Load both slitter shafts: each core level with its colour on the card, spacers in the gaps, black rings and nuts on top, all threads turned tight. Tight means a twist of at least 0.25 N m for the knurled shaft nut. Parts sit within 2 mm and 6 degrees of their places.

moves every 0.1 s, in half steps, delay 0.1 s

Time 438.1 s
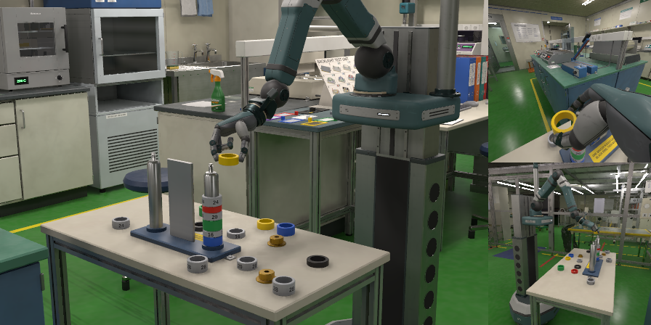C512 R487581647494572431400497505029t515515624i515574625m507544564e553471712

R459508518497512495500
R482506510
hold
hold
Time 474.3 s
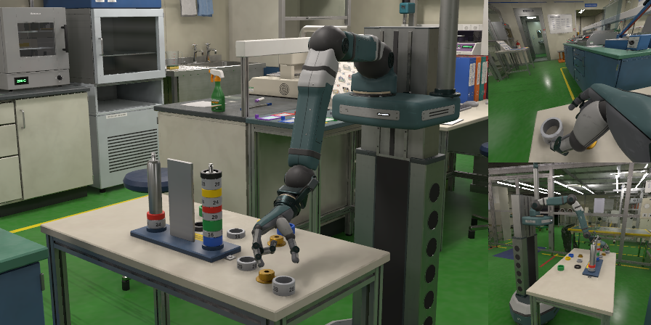C512 R520636594521571432404501471041t515508625i515584626m506544574e556521675

R513542461500494500500t500503500
R510534467t500503500i500495500
R507522482t500503500i500495500
R502510491t500503500i500495500
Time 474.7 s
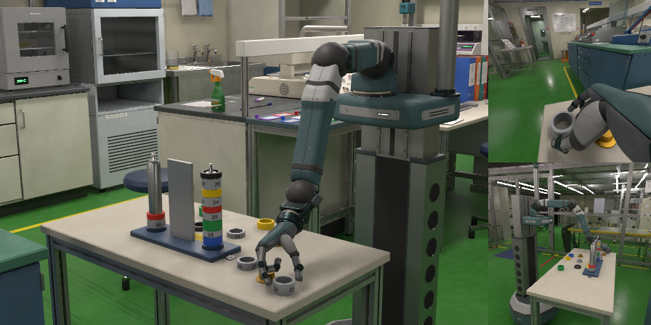C512 R522642588522571433405501469035t515511625i515579626m506544574e558530673

Rt500503500i500495500
Rt500504500i500495500
Rt500504500i500494500
Rt500501500i500498500
R500486500500500502500t501505499i501495499m500500499
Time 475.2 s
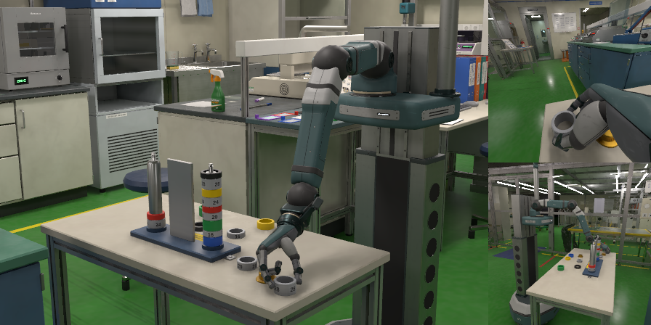C512 R522642588522571433405501469031t515513625i515574626m506544574e558531673

R497470505t501509499i501491498m500500497
R479450518502502502500t501510499i501490498
R458434535503506504500t501511499i501489498m500500497
R439422553505510503500m500500497
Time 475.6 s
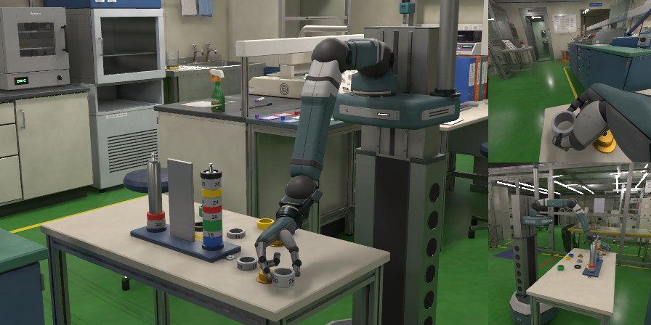C512 R517632592520572433404499471030t515514624i515573625m506544571e556521676

R425420564505512505500m500500497
R420418569505512505500m500500497
R420420571507512505500
R418422571505514503500t500511499m500500497
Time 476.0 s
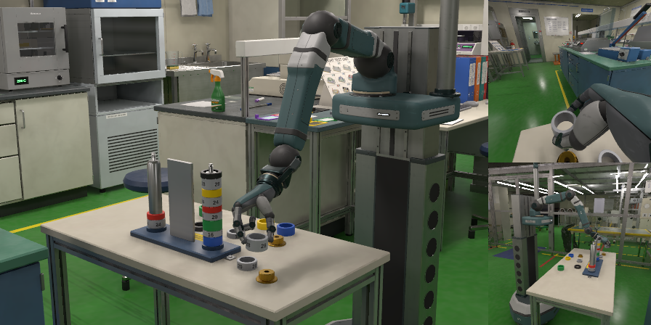C512 R502617604512574434402497478030t515514624i515573625m506544568e550503685

R417424574505516503500
R415426576505516503500m500500497
R416428578503516504500
R416434582502518502500
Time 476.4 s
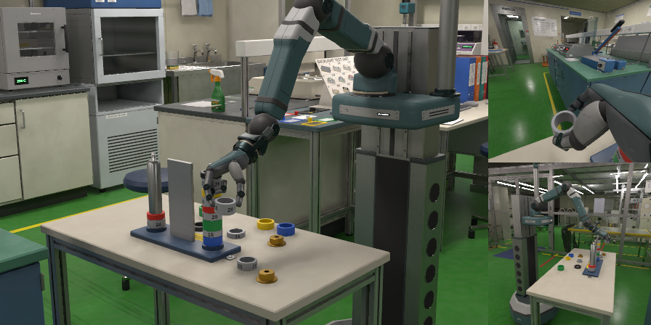C512 R484601620503576436401495489029t515514624i515573625m506544565e546490697

R417438588500520500500m500501498
R420440591498522500500
R423446597498522500500
R425454603498524500500
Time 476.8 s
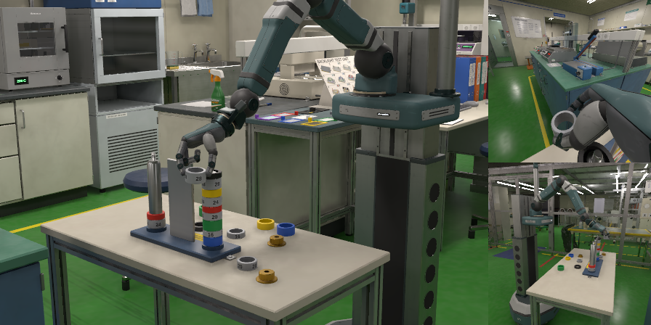C512 R467587639493576435400495505030t515514624i515573625m506545563e543482709

R426464609496526499500
R431476616495526497500
R436484619493528497500
R440492618493528497500
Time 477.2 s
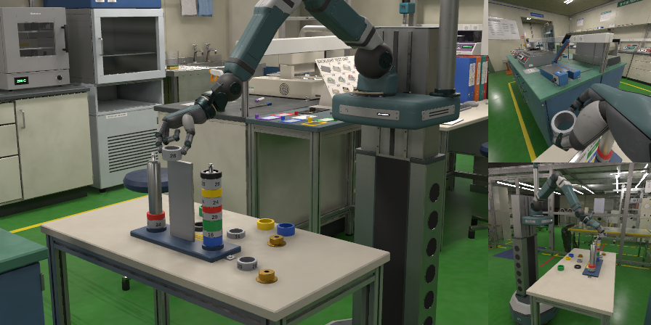C512 R452580662482574435403497523030t515514624i515573625m506545563e540478720

R444498611494526499500
R457504592494520499500
R470504567496516499500
R483502540
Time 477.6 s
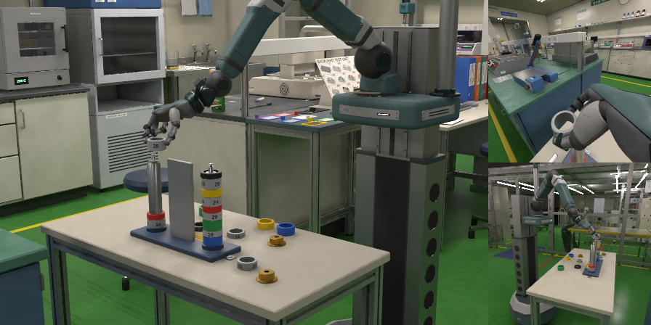C512 R441580683472571436408500540030t515514624i515573625m506545563e537478727

R491500518500504500500
R497500507
hold
hold
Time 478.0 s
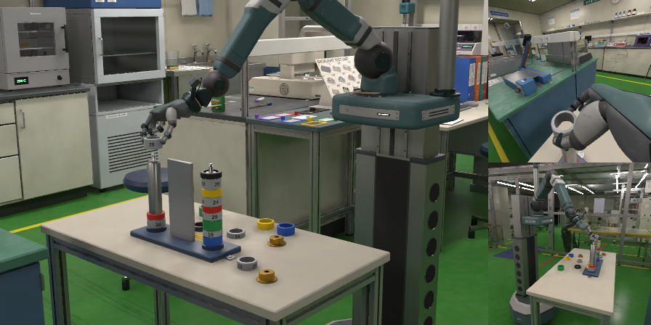C512 R440580687470571436410500543030t515514624i515573625m506545563e537478728

hold
R498512500
R498528498
R498544498
R500556498
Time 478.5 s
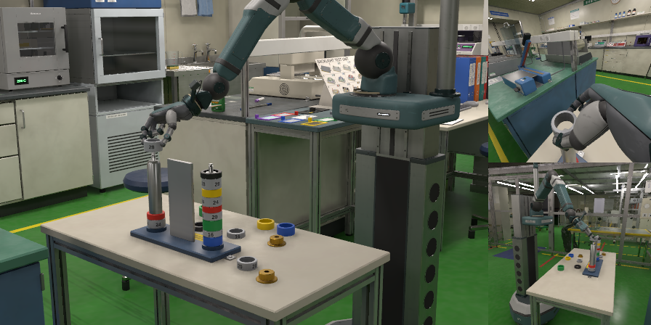C512 R439584687470571436409500543030t515514624i515573625m506545563e534482727

R500570500
R500580500
R500590502
R500596502
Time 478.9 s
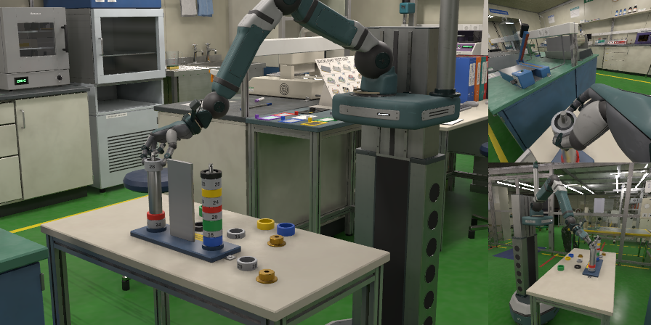C512 R439600687470571436409500542030t515514624i515573625m506545563e527493725

R500594502
R500588500
R500570502
R500550502
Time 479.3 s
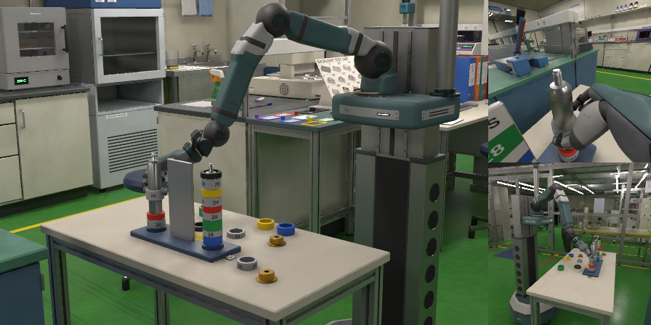C512 R439621687470571436409500542030t515514624i515573625m506545563e521508723

R500530502t502511499i501490499
R500516502
hold
hold
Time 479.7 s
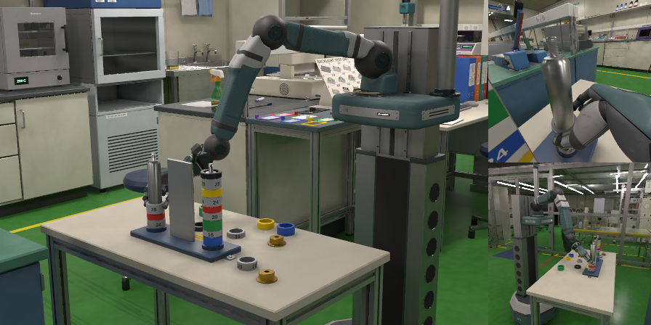C512 R439626687470571436409500543030t516514625i515573626m506545563e520512723

R500500500
hold
Rt500508499i501493498
R500502500t500503500i500497500
R500502502t500499500i500501500
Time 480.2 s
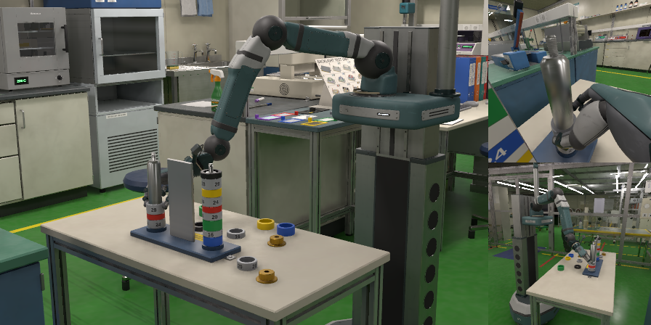C512 R439626687470571436409500543030t516514625i515573625m506545563e520512723

R504494509500502500500t500497500i500503500
R510486520t500495500i500505500
R525478536500504500500t499489500i500515500m500499505
R542474549500506500500t499494500i500511500m500499506
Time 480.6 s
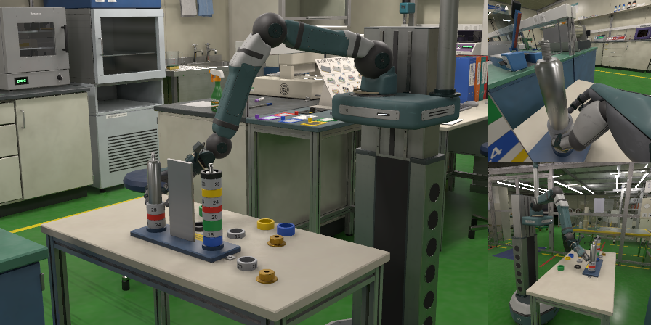C512 R442623691469571437410500544040t516508625i515580626m506544563e520508725

R574488546t500498500m500501507
R603506535t500502500m500500506
R619520525m500500505
R627524522500498500500m500499504
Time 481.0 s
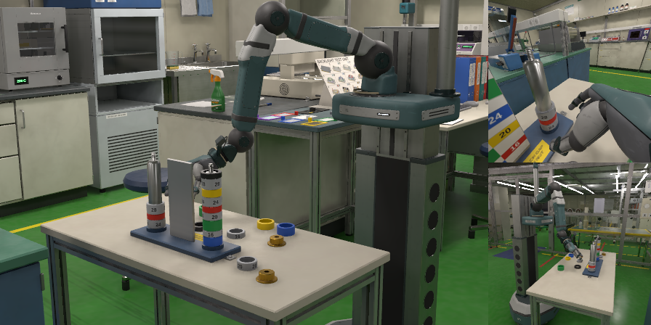C512 R462623700468571437411500546045t515506625i515587626m506544572e522502727

R628526519500496500500
R630526517500496500500
R630528517500496500500
R628528517500496500500
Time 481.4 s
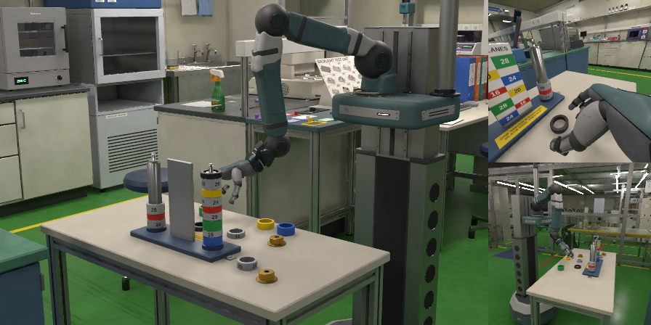C512 R490628705469571437410500543044t515506625i515587626m506543574e521506724

R624526516500494500500
R615524516500494500500
R592520512
R567516507498496498500
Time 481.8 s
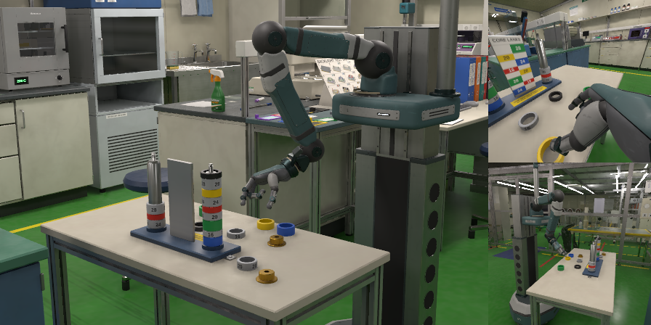C512 R514633709471571436408500540044t515506625i515587626m506543574e519519720

R539510502
R516504499500498500500
hold
hold
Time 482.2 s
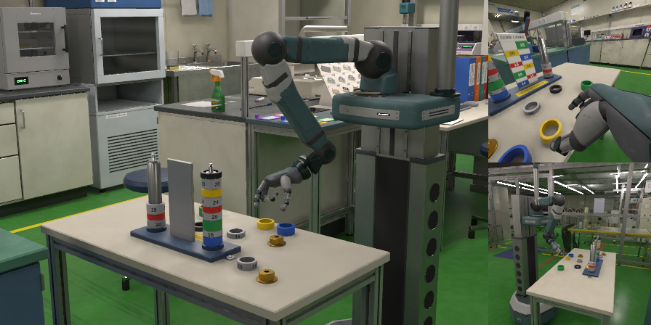C512 R519635709473571435408500539044t515506625i515587626m506543574e519523719

R500500500
hold
R500504498t500503500i500496500
R493520483500496500500
R487536466500492500500i500496500
R486538462500490500500t500503500i500496500
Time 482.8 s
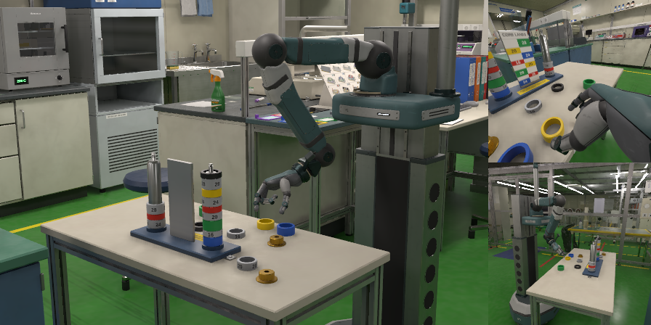C512 R518639705475571434407500536040t515509625i515583626m506543574e520526716

R489534467500492500500i500496500
R494522479t500503500i500496500
R496510491500498500500t500503500i500495500
Rt500503500i500495500
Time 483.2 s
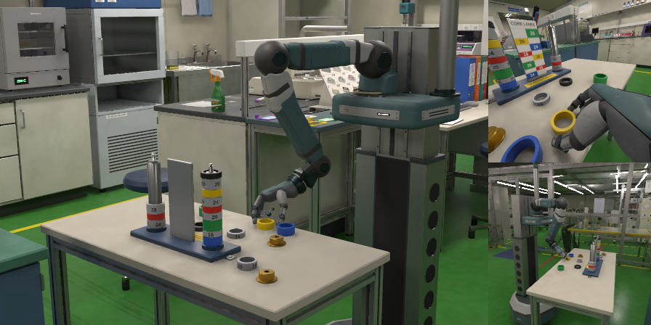C512 R516644700477570433405500532033t515512625i515578626m506543574e521529713

Rt500503500i500494500
Rt500504500i500494500
Rt500501500i500498500
Rt500505499i500495499m500500499
R500498500t501509499i501492498m500500497
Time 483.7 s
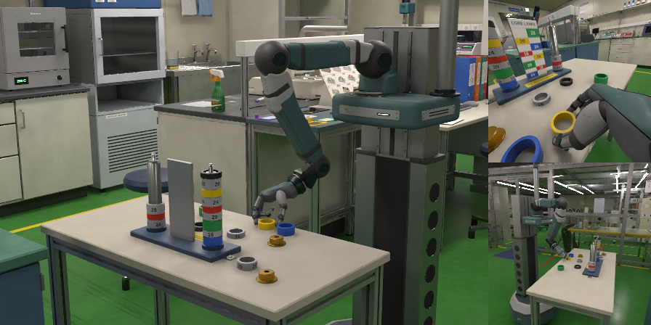C512 R516644700477571433405500532031t515513625i515575626m506543574e521529713

R500486500t501510499i501490498
R498472498t501512499i501489498m500500497
R481450496m500500497
R460428492500502500500m500500497
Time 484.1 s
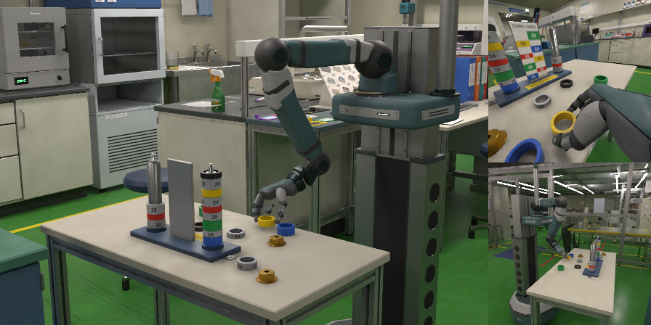C512 R514638700477571433405500532029t515514625i515573625m506544570e521522713

R436412488500504502500m500500497
R422406485498504502500
R415402484498506502500m500500497
R413402485
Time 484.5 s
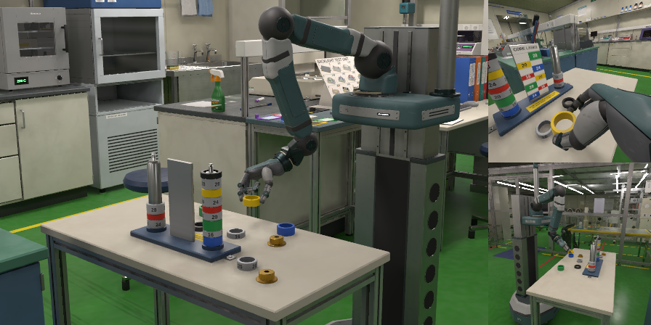C512 R499618697474570433407499535029t515514625i515573625m506544567e527496719

R411402485500504502500m500500497
R409404485501504504500
R407408484498504502500
R403410483498504502500t500511498m500501499
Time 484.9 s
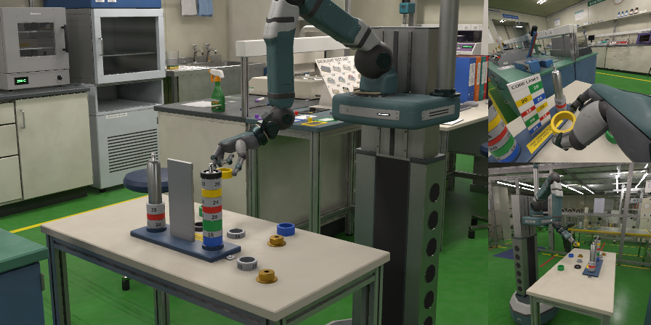C512 R479597693471569434408498538029t515514625i515573625m507544564e538478725

R397418484500504502500
R393428485502504500500
R387452484502504498500
R387476484501504496500
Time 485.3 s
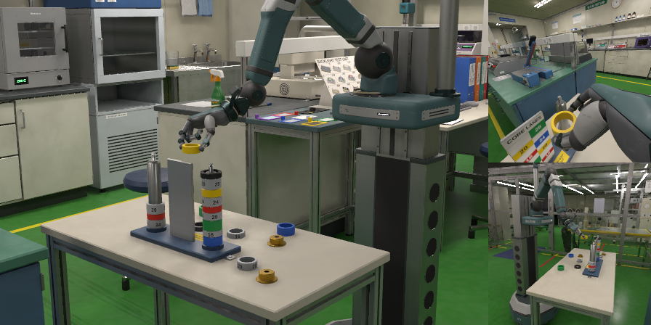C512 R459583690470570435408498540030t515514624i515573625m506544563e542473729

R404494486499504496500
R431504491500504498500
R463506499
R484504503
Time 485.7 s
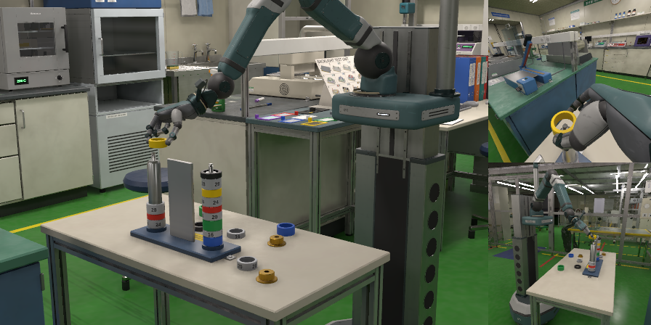C512 R441582687470571436409500542030t515514624i515573625m506545563e536479728

hold
hold
R500502500
hold
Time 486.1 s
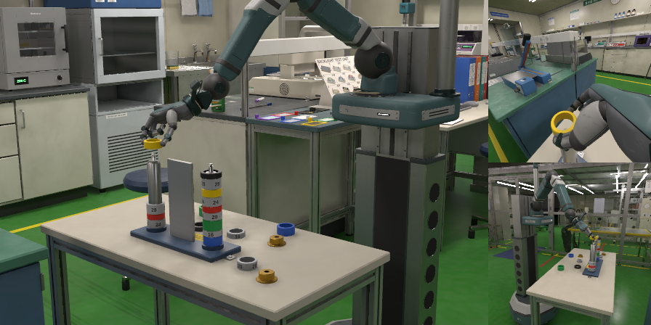C512 R440582687470571436410500543030t515514624i515573625m506545563e536479728

R500502500
R500514500
R500528498
R500546498
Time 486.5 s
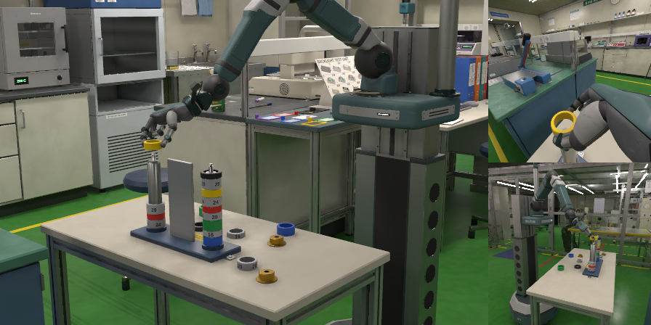C512 R440584687470570436410500543030t515514624i515573625m506545563e534481727

R500562500
R500576500
R500588500
R500596500
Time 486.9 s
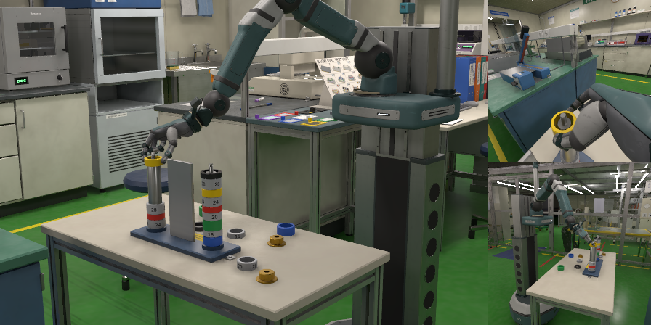C512 R439599687470571436410500543030t515515624i515573625m506545563e527492725

R500596502
R500578502
R500556502500500500500
R500534502
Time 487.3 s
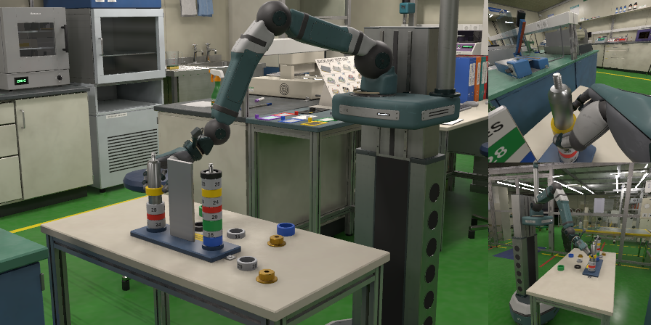C512 R439618687470571436410500543030t515515624i515573625m506545563e522506723

R500518502
hold
R500502500
hold
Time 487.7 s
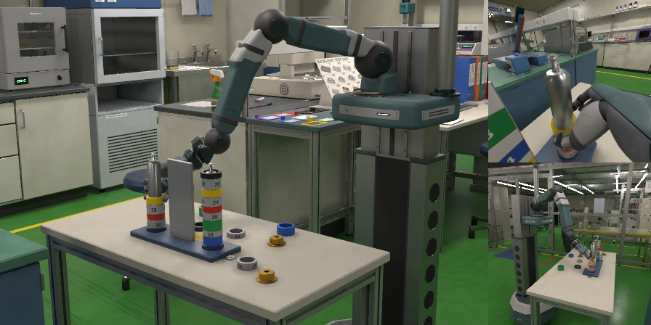C512 R439620687470571436410500543030t515515624i515573625m506545563e521508723

hold
Rt500508500i501492499
R500502502t500503500i500497500
R504496509t500499500i500501500
R510488518500502498500t500497500i500503500
R519478535500504498500t500495500i500505500
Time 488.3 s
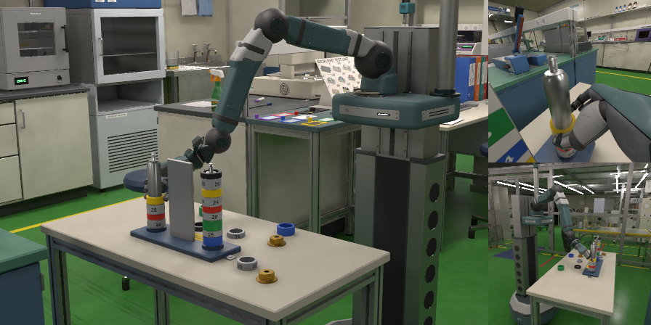C512 R440619689469571436410500543032t515513624i515575625m506545563e521506724

R535476544500506500500t500491500i500512500m500499505
R560492533t500495500m500500506
R580514515500498500500m500500506
R599532497500494500500m500500506
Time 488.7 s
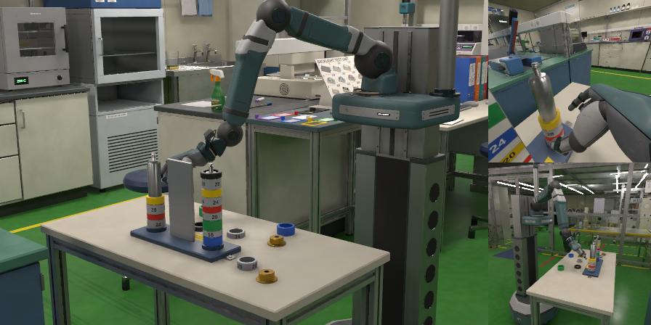C512 R452618696468571437411500545044t515507624i515586625m506544569e523500726

R612542490500492500500m500499505
R618546487500490500500
R617546485500488500500
R613546484500488500500
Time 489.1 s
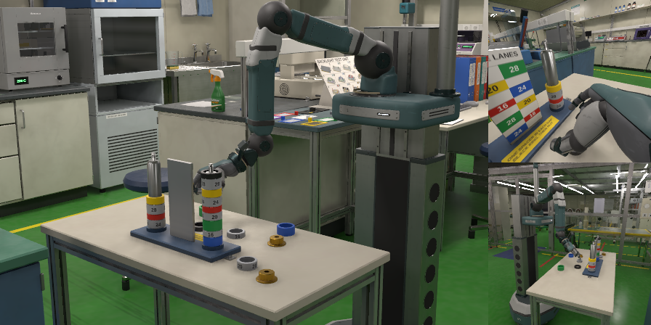C512 R477627694472571435408500539044t515506624i515587625m506543574e523504720

R605542485500488500500
R585532487500490498500
R559522488500492498500
R533514491
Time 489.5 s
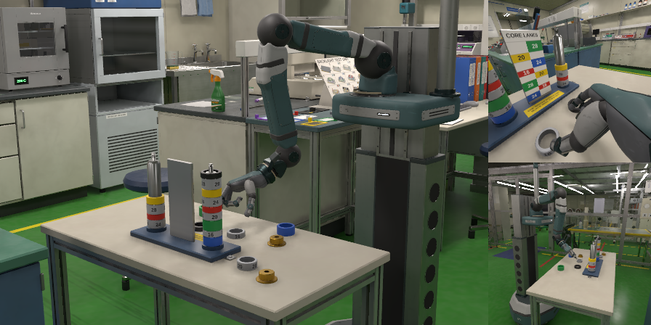C512 R496634691477571433405500532044t515506624i515587625m506543574e523512714

R515506495
hold
hold
hold
hold
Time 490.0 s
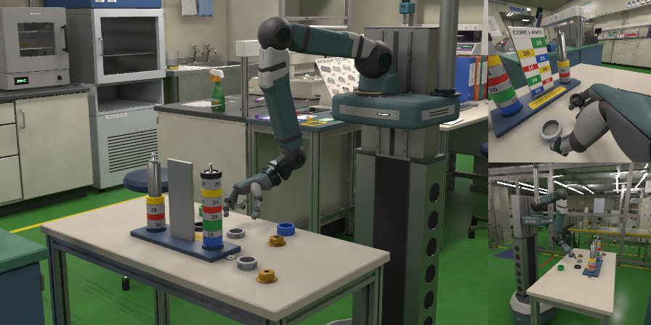C512 R498635691478571433405500531044t515506624i515587625m506543574e523513713

R495520483500496500500t500505500i500495500
R489538464500494500500
R488542460500492500500
R491534467500494500500t500504500i500495500
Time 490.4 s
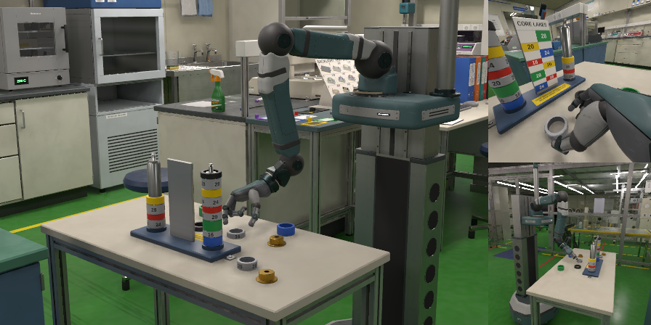C512 R496641685481571432404500527037t515511624i515582625m506543574e524519710

R496522480500496500500i500495500
R498510490t500503500i500495500
Rt500504500i500495500
Rt500504500i500495500
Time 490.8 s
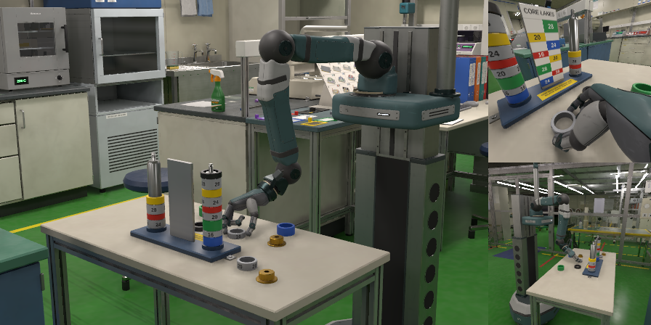C512 R495644682482571432403500526031t515514624i515576626m506543574e524522708

Rt500499500i500499500
Rt501503500i501496500
Rt501508499i501492499m500500497
R500498500t501511499i501490498
R500488500m500500497
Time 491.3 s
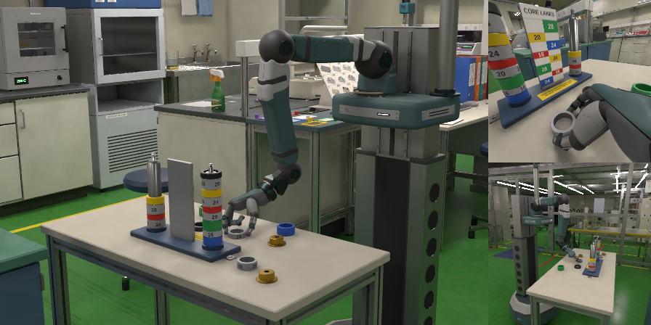C512 R495644682482571432403500526029t515515624i515575625m506543572e524522708

R498472500t500512499i501490498m500500497
R484448501500502502500m500500497
R468426502500504502500m500500497
R452406503500506502500
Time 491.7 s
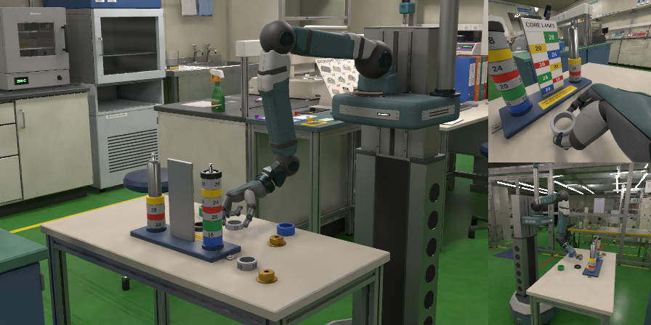C512 R490631682480571432404499527029t515516624i515575625m507543568e525511710

R438396504500506502500m500500497
R429392504501506504500
R427392504501506504500
R428392506500506502500m500501498
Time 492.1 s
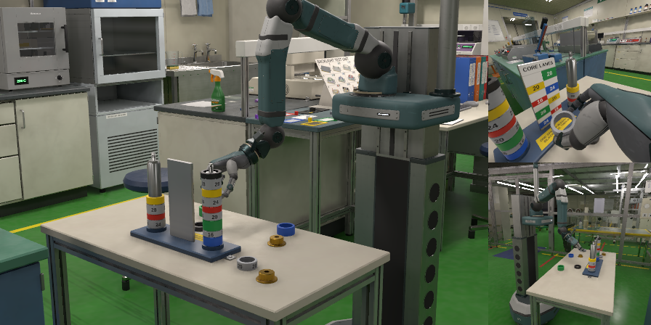C512 R477611683476570433405497531029t515516625i515575625m507543565e531490718

R426394507500506502500
R422396507500506502500
R416402508500508502500t501511499m500501499
R406422510500510500500
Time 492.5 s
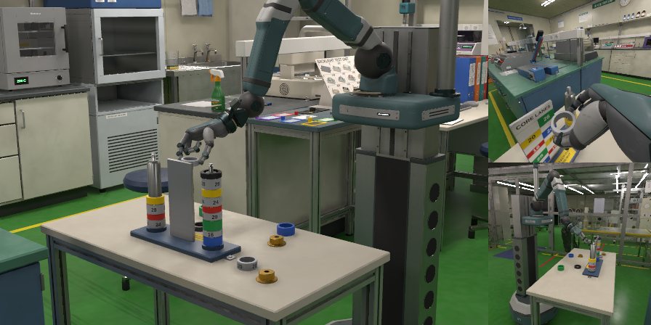C512 R458586685471570435407496537029t515516625i515575625m507545563e539476725

R400448512499510496500
R412478509499510496500
R433500511499508496500
R463508507
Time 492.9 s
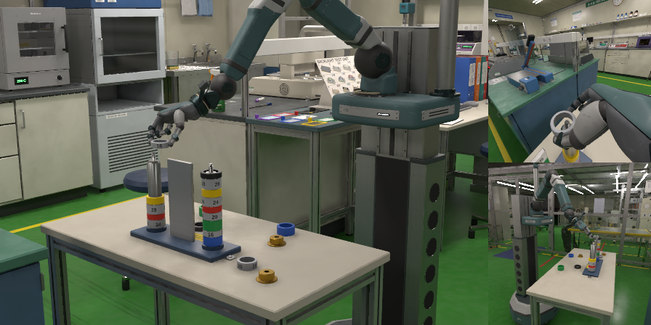C512 R442582686470571436409500542030t515516625i515575625m506545563e537478728

R485504505
R497502505500502500500
hold
hold
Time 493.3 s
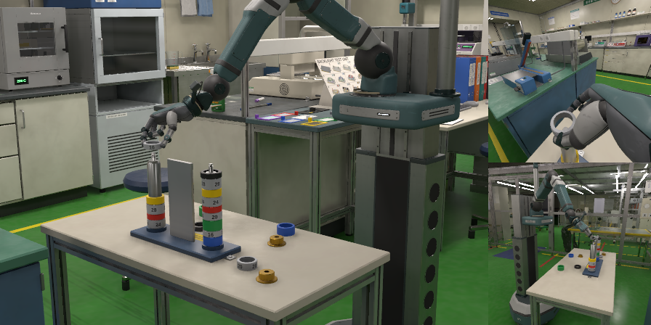C512 R440583687470571436410500543030t515516625i515575625m506545563e535480728

hold
R500512500
R500526500
R500542500
R500554502
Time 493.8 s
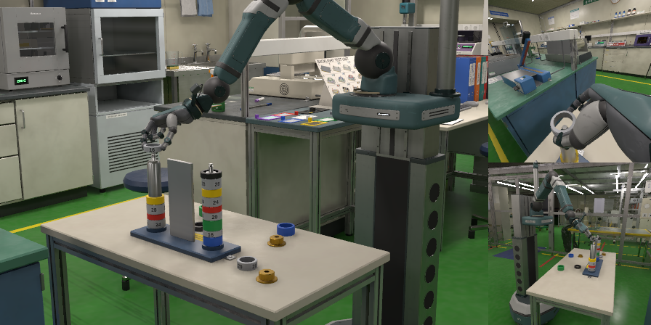C512 R440587687470571436410500543030t515516625i515575625m506545563e533483727

R500566502
R500574500
R500582500
R500582500
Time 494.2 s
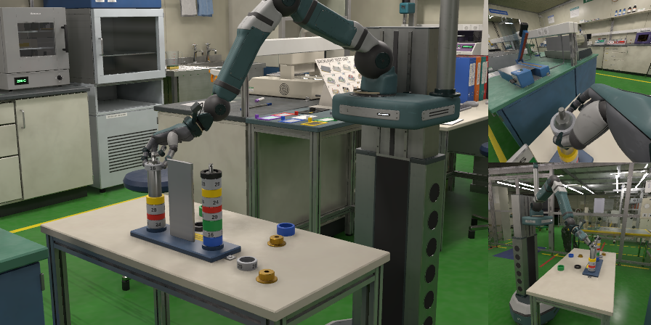C512 R440601687470571436410500543030t515515625i515575625m506545563e527494725

R500568500
R500548502
R500530502
R500516502
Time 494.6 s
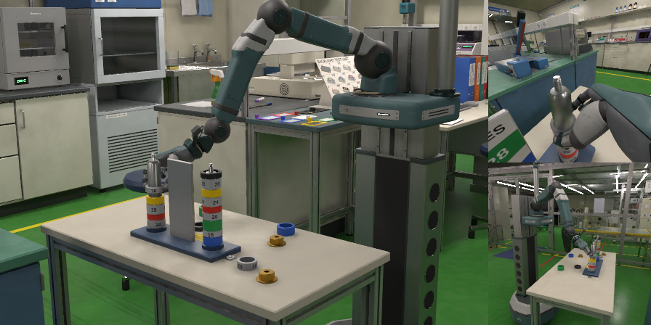C512 R440615687470571436410500543030t515516625i515575625m506545563e523503724

R500506500
hold
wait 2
Rt501506499i500495499
R500502502t499500500i500499500
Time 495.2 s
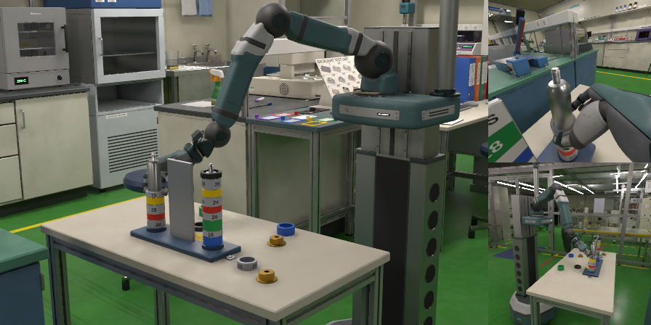C512 R440616687470571436410500543030t515516625i515575625m506545563e522504724

R504496509t500498500i500502500
R510488520500502500500t499496500i500504500
R523478534500504500500t500490500i500511500m500499503
R541476545500506500500t500492500m500499506
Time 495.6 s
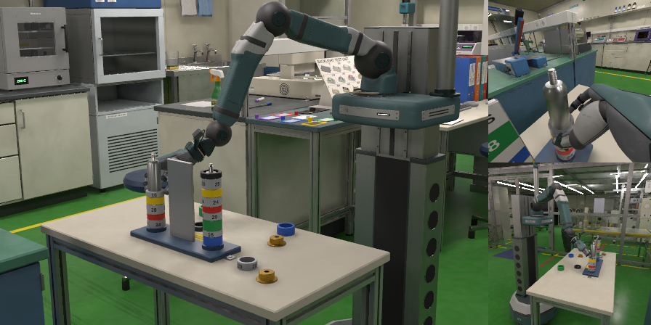C512 R442614692469571437410500544037t515511625i515580625m506545564e523500726

R570490535t500496500m500498507
R598512519500498500500m500499507
R613526506500494500500m500500505
R622532500500494500500
